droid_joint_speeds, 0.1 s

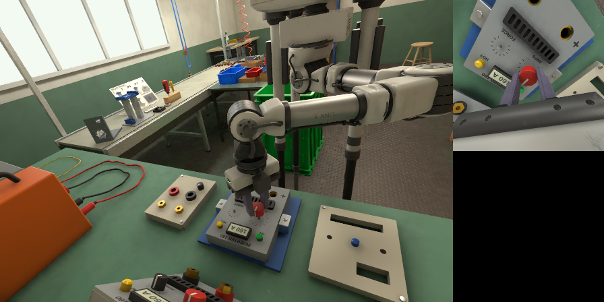R joints -54 93 86 112 86 92 65, 699 -20 83, 0 0 -100, -83 56 0, 31. Torso joints 637. Camera 1027 161 468, -70 -51 -50, -49 85 -17

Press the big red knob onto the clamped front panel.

[0.00, -0.03, 0.06, 0.01, 0.05, -0.04, 0.00, 1.00, 0.000]
